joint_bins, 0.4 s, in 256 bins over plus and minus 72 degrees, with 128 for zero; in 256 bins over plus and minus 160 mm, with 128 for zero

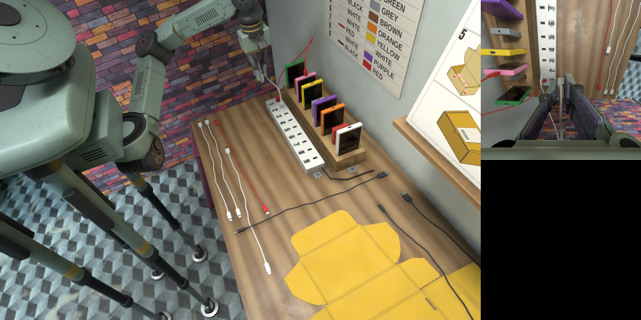R joints -73 110 67 97 66 109 55, 655 159 236, 0 0 -100, -100 -5 0, 11. Torso joints 596. Base. Camera 475 -664 798, 2 66 -75, 94 -27 -20

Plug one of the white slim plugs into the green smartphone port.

127 134 139 97 137 129 164 4 128 128 128 128
